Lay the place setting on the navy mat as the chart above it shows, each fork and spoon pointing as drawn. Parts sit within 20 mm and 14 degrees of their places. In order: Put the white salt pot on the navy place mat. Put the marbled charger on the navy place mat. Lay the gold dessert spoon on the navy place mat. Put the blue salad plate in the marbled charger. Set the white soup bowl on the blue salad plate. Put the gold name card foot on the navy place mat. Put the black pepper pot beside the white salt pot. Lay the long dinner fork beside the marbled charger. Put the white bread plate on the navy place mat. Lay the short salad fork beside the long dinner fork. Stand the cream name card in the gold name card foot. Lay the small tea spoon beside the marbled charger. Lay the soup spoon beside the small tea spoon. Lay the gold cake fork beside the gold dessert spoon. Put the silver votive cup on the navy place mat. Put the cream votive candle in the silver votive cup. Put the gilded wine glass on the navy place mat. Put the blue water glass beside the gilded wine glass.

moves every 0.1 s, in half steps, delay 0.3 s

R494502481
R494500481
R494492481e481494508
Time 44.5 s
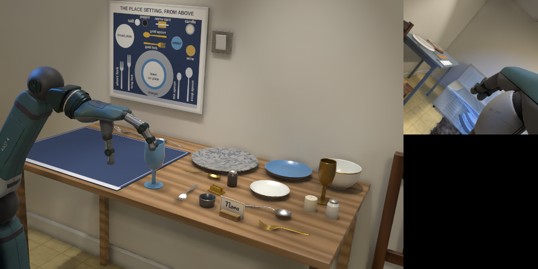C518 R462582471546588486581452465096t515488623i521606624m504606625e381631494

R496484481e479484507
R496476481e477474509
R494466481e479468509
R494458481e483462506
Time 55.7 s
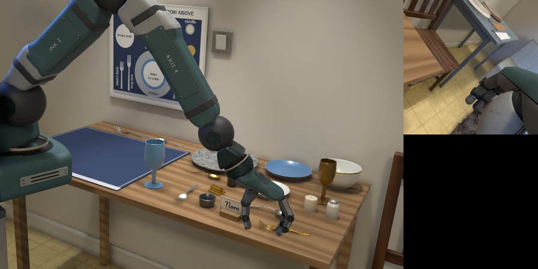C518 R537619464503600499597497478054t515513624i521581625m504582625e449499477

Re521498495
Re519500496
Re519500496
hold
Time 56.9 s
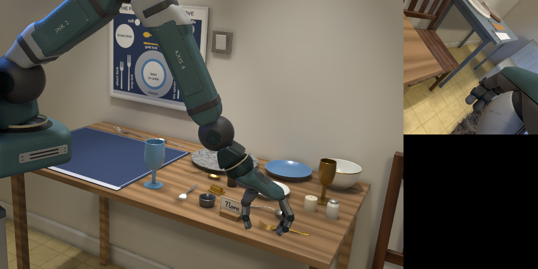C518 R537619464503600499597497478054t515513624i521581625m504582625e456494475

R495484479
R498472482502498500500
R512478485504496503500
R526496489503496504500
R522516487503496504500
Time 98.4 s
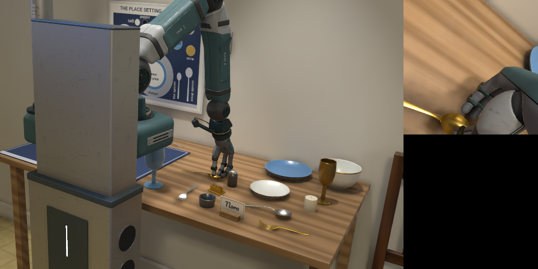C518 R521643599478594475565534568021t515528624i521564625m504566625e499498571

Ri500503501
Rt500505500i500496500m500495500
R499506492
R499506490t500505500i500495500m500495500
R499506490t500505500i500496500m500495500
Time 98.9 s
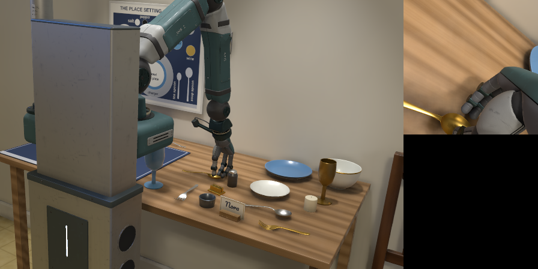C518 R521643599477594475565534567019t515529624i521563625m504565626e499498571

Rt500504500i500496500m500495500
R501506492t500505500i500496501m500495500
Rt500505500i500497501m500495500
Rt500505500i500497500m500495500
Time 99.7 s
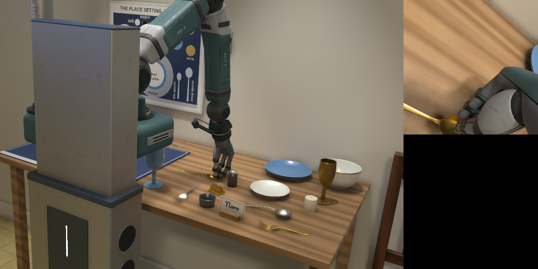C518 R521644598477594474565534567000t515538625i521552626m504553626e499499571

R501480494t502518493i499488495m500495498
R501460494
R503448494
R503446494
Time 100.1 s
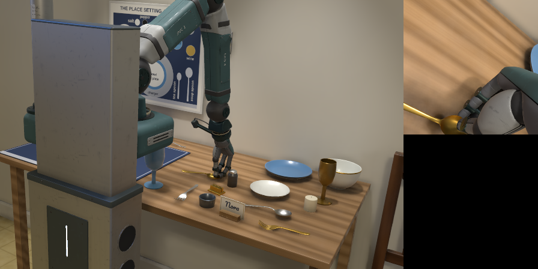C518 R521643598477594475566534567000t515540624i521552625m504553624e499498571

R501454494
R503474494
R503492496
hold
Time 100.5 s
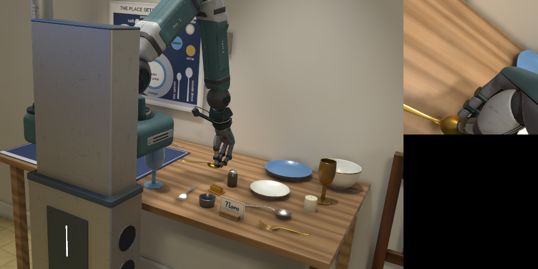C518 R520632598477594475566534567000t515540624i521552625m504553625e494490566

hold
R499478496t502516494i499489495
R494452497500496500500t502513495i499490496m500496498
R475428505496480499500t502512496i498491497m500497499
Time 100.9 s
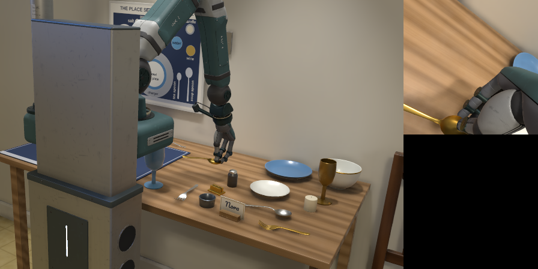C518 R520630598477594475566534567000t515540624i521552625m504553625e492488564

R454416514492460499500t502511496i498492497
R432432525490444497500t502510497m501498499
R419458532488434496500t502509497i500493497
R418480538486428496500
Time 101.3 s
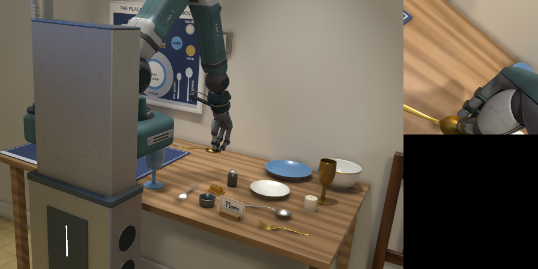C518 R517618599480594471559535573000t515540624i521552625m504552625e485481559

R420494542486428496500m500499499
R422502542488428496500t501509497i499494497
R426504543489428494500
R425504547489428494500
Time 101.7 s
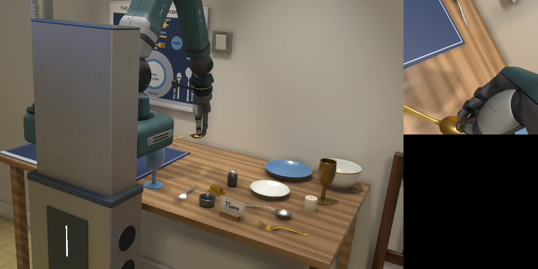C518 R502610606502591458518541589000t516539624i522551625m505552625e473475557

R427504551491430495500
R427504551491430495500i499494498m500499500
R425502553491428495500
R424502557491428495500
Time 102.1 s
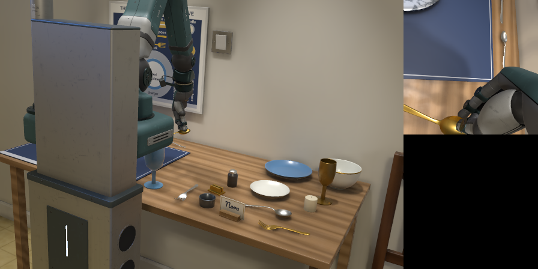C518 R486610617531586460467549580000t515539624i521552625m504553625e465477564

R421502560493428495500t501508497
R417502562493430495500
R415502565493430495500
R410502571495430495500
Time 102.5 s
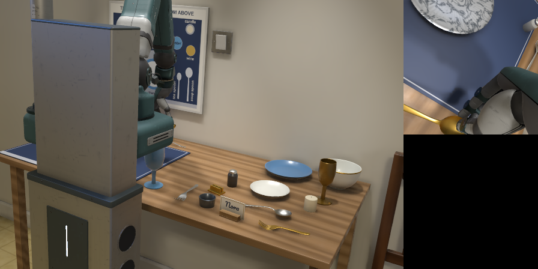C518 R474610628550583475436555553000t515539624i521552625m504553625e459479570

R404502574495432495500
R402502574495436495500
R402504572495440495500
R400508570497444496500
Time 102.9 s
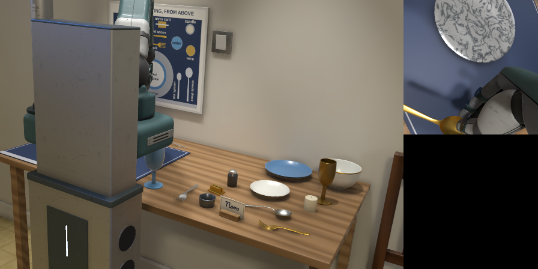C518 R453610647559580504419559504000t515539624i521552625m504553625e447487581

R400514568498450498500
R401526564498454498500
R405540560498456498500
R417560550498462498500
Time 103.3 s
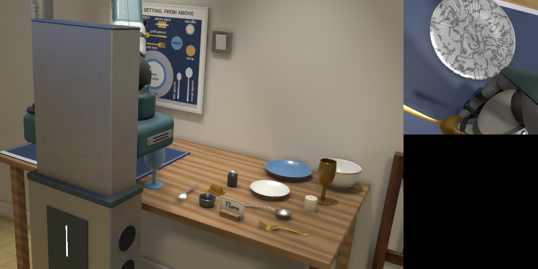C518 R431611664554580525426560468000t515539624i521552625m504553625e436499590

R433576536498470498500
R461572519500482498500
R487558506
R498530500
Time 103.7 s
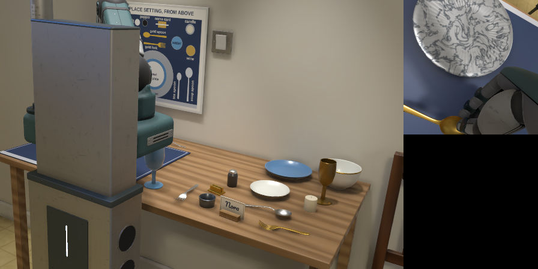C518 R414621675546581536438559449000t515539624i521552625m504553625e428512597

R500510498
hold
R501500494502500498500
R501500496
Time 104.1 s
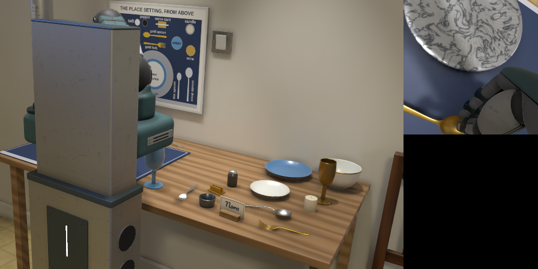C518 R411631677544581539440559446000t515539624i521552625m504553625e425524601

hold
R501504496
R501518496500504498500
R501534494500508498500
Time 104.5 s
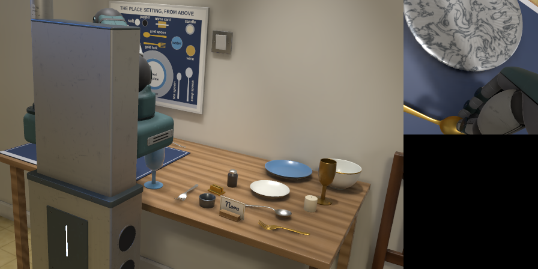C518 R411631677544581539440559446000t515539624i521552625m504553625e425524601

R501542496
R501542496502504498500
R501532496
R501522496
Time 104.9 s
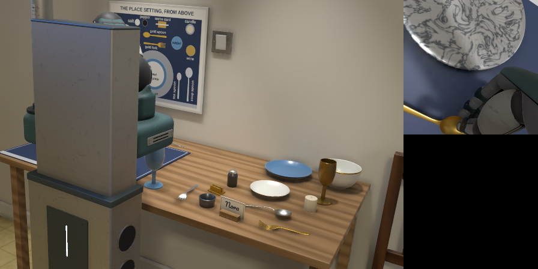C518 R411636677546581537438559448000t515539624i521552625m504553625e424527602

R501510496
hold
hold
hold
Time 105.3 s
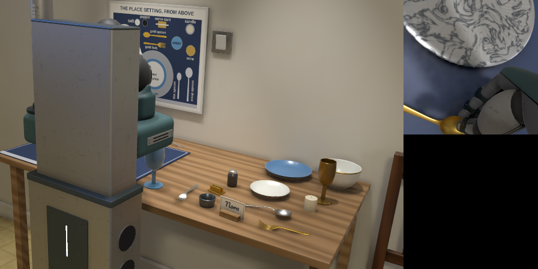C518 R411642677546581537438559449000t515539624i521552625m504553625e424532603

hold
R498500498
hold
R499500496
R499500496
hold
Rt502508498i500493497
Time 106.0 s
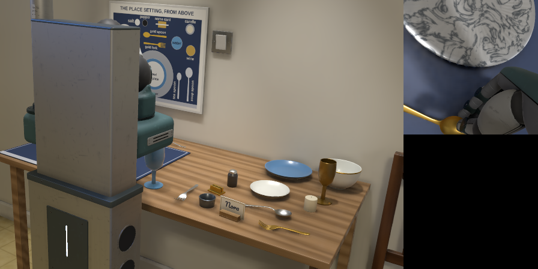C518 R411642677546581537438559449000t515539624i521552625m504553625e424532603

Rt501504499i500496499m500499500
R501498496t500501500i499500500m500499500
R501496496t500498500i500503500m500502500
R501496496t500496500i500505500m500505500
R501496496t500493500i500512501m500509500
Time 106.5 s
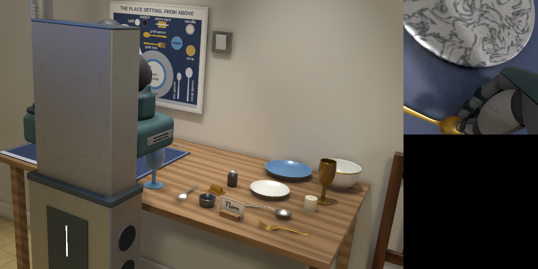C518 R410642677546581537438559449000t515539624i521552625m504553625e424532603

Ri500508500
R497492496t500497500
R493480493
R514474486500496498500
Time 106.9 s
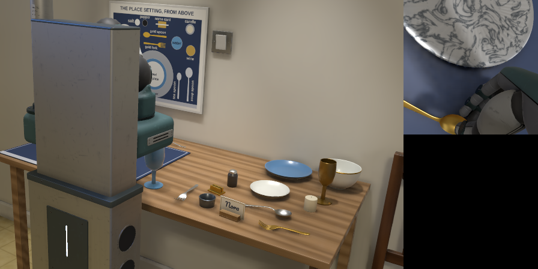C518 R411641677546581537438559449012t515533624i521561626m504560625e424531603

R551476478500490498500
R584484475500486498500
R600492473500484498500
R599502471500484498500
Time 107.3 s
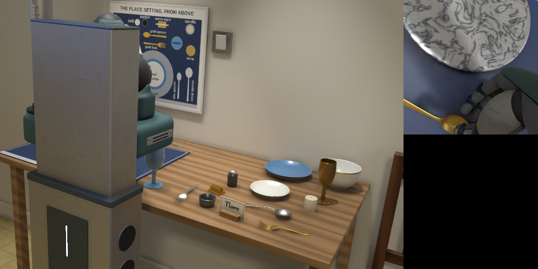C518 R413637675545581538439559447016t515532624i521562625m504562625e424527602

R588514473500486498500
R563524480500490498500
R528528490
R505522495
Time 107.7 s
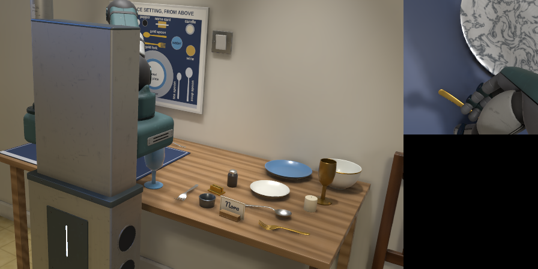C518 R436637670540581544446559440016t515532624i521562625m504562625e437515600

R498510498
R498494498
R500474500m499504502
R489448492500498498500
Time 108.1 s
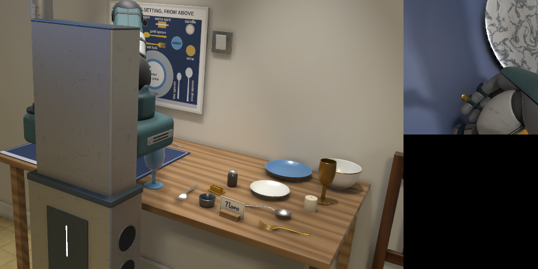C518 R439641669539581545447559439014t515532624i521562625m504559624e439517601

R470424480500494498500m500501500
R446426467500488498500m500499499
R425446456500484498500
R423466456500484498500
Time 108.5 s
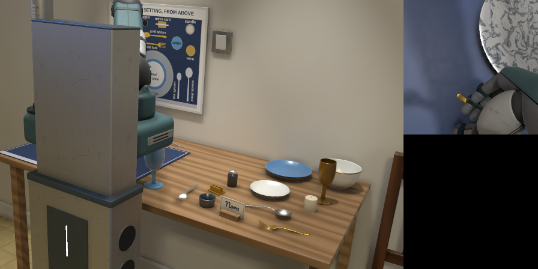C518 R438633668538581545448559438016t515532624i521562625m504563626e439512599

R440480464500486498500
R465490477500490498500
R485498490
hold
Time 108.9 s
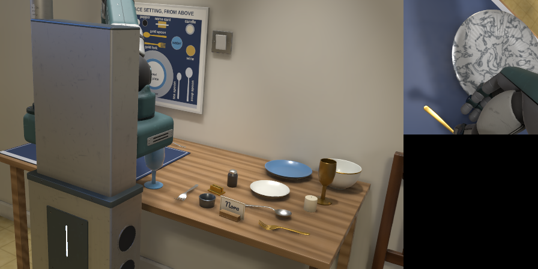C518 R421621659532581550456559432016t515532624i521562625m504562625e431500590

hold
hold
hold
hold
hold
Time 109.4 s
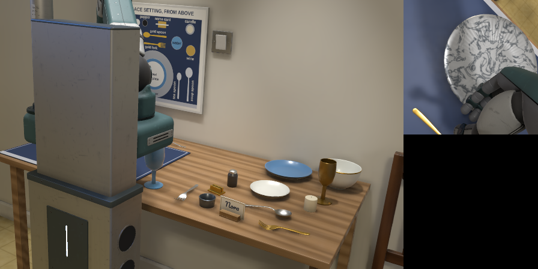C518 R419621658531581550457559431016t515532624i521562625m504562625e430499589

hold
R502480498t500492500i500507500m500508500
R511458495498502498500
R546448484498508498500i500506500
R582452474500516498500
R609470468500522498500
R622490464500526498500
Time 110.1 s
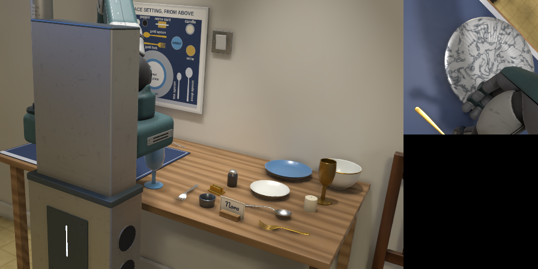C518 R421616658532581549457559431027t515526625i521567625m504568625e431497587

R626500462500528498500
R628502462500528498500
R628500462500530498500
R628502464500532498500
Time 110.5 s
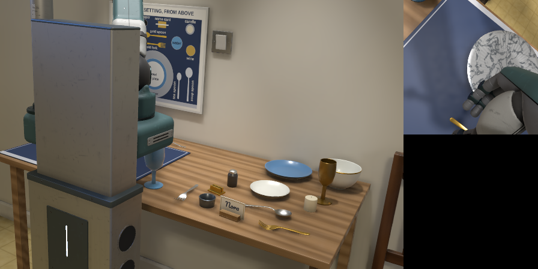C518 R446609651540581543446559440031t515524624i521570625m504570625e446487581

R626502464498532498500
R626502464498532498500
R626500464500532498500
R628500464500532498500
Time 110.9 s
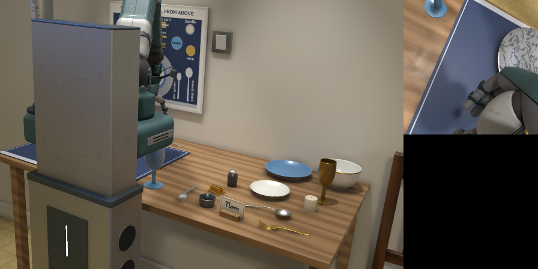C518 R471609644548581535435559452031t515524624i521570625m504570625e456485578

R628502464500530500500
R628502464500530500500
R628502464500530498500
R628500464502530498500
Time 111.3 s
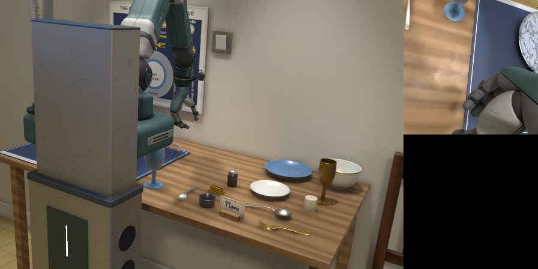C518 R503609635556581520425559471031t515524624i521570625m504570625e472486575

R630502465500530500500
R630506465500528500500
R625518466502526498500
R617536467502522498500
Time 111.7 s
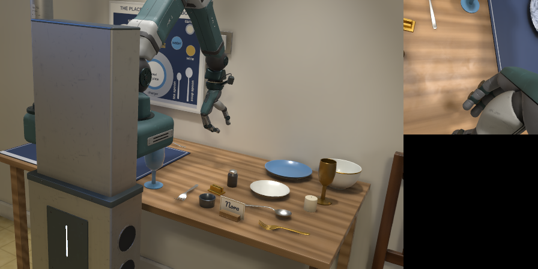C518 R528609628559580509421559486031t515524624i521570625m504570625e482488573

R596566472502518500500
R569588479502512500500
R538582489502506498500
R513562496
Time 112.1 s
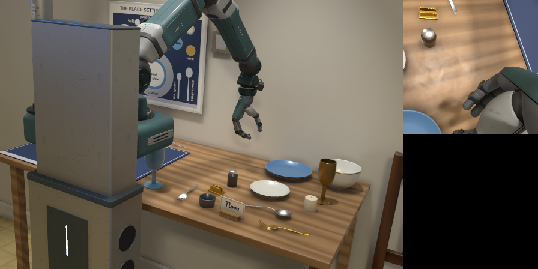C518 R555613621560580497420560501031t515524624i521570625m504570625e497497572

R498532500
R496512499
hold
hold
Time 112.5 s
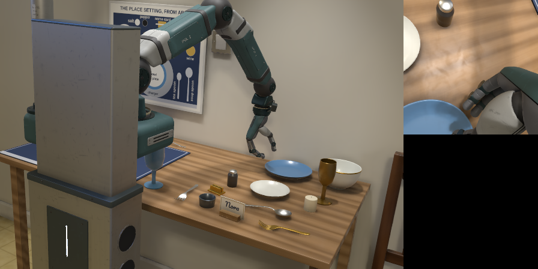C518 R566629618560580494420560507031t515524624i521570625m504570625e507510575

hold
hold
R496500497
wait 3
R498520498
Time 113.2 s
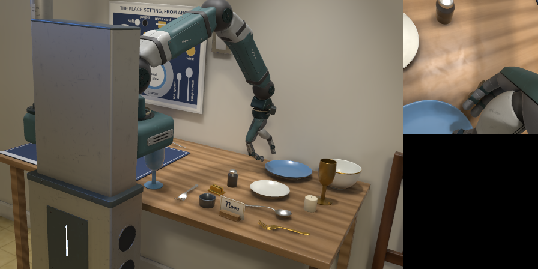C518 R565631618560580494420560506031t515524624i521570625m504570625e507511575

R501540496
R506552497
R513550496500502500500
R517530494500504500500
R517510494
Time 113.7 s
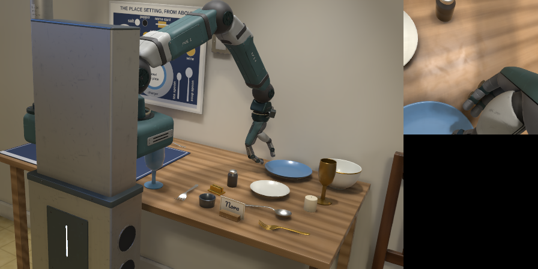C518 R566635618560580494420560506031t515524624i521570625m504570625e508514576

R511502495
hold
Rm501500501
hold
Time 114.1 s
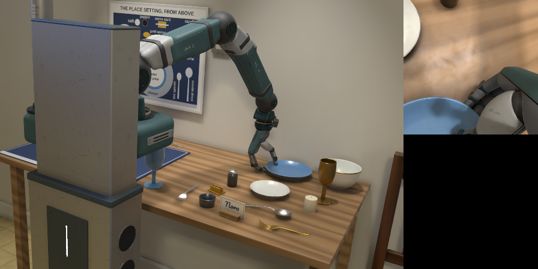C518 R569642617559580493420560508031t515524624i521570625m504570625e511521577

Rt500506500i500495500m500496501
Rt500505500m500495500
Rt500505500i500495500m500494500
Rt500505500i500495500m500497500
Ri500495500m500500499
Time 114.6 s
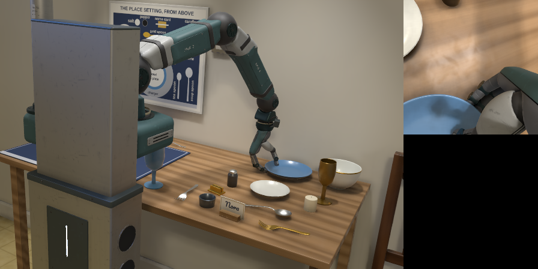C518 R570642617559580493420560508024t515528624i521566625m504566626e511521577

Rt500504500i500497500m500501499
Rt500504500i500501500
Rt500505500
Rt500505500
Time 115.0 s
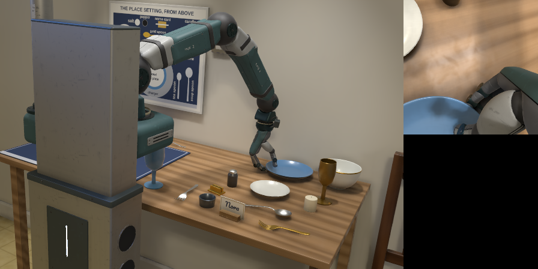C518 R570642617560580493420560508016t515532624i521563626m504564625e511521577

Rt500505500
Rt500505500
Rt500505500
Rt500502499i500496499m500499500
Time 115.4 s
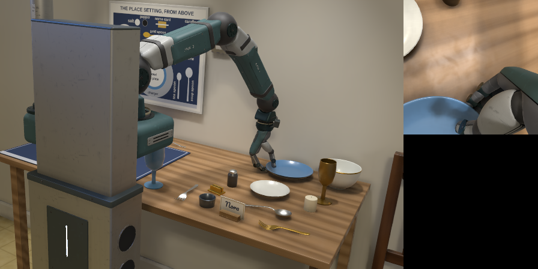C518 R570642617560580493420560508012t515537625i521564626m504565625e511521577

Rt501509496i500491498m500496499
Rt502518491i499485495m500493498
Rt503522488i499483493m500492497
R496498497t502519490
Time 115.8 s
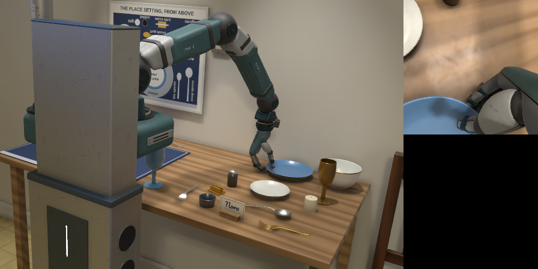C518 R570642617560580493420560508006t516543624i521563625m504565625e511521577

R494488497i499484494
R494474499m500494498
R502456498
R513438494t503519490i500483493
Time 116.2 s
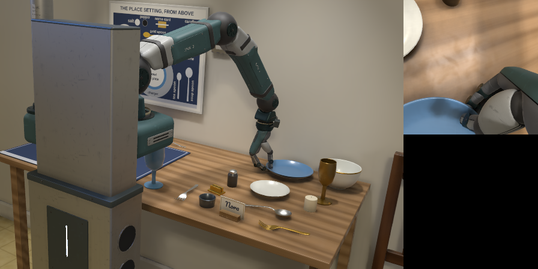C518 R570641617560580493420560508000t516548621i521559625m504561624e511521577

R512416483500502500500
R501400476
R473396474502500500500t504521489i500485494
R444402479502496500500
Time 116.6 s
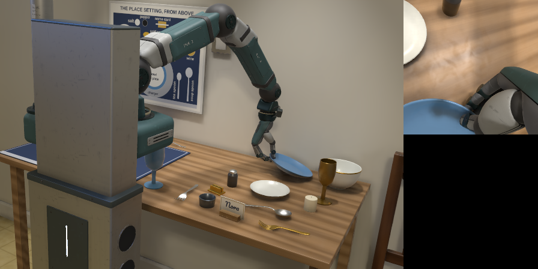C518 R571630617560580493420560508000t515547622i520559625m504560624e510515575

R415422487500490500500
R394444494500486502500
R381470499500484502500
R377488498500482500500
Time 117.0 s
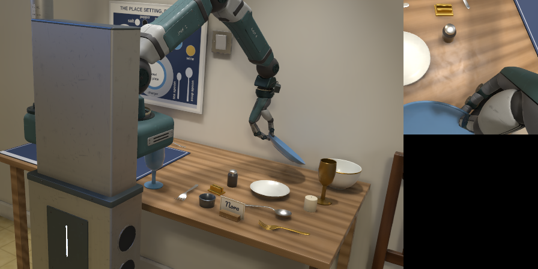C518 R564609612560580494420560506000t515545623i521558624m504560624e502498568

R375496498500480500500
R375500498500478500500
R373502497500476500500
R374502496500474500500
